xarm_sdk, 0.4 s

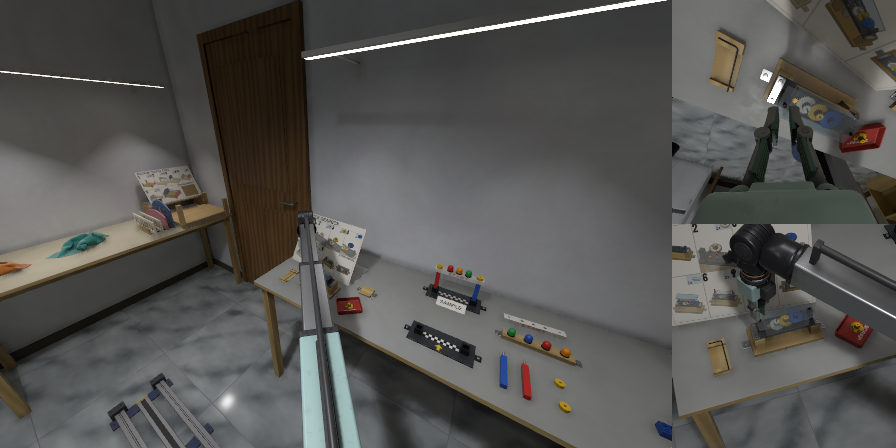R 665 -675 135, 0 0 -100, -88 -48 0, 13. Camera 5 92 771, 49 -77 -40, -84 -54 0
arm.set_servo_cartesian([664.5, -675.5, 135.3, -179.8, -0.1, -61.5])
arm.set_gripper_position(115)

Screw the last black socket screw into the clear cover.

arm.set_servo_cartesian([663.2, -675.6, 113.9, -180.3, -0.1, -61.5])
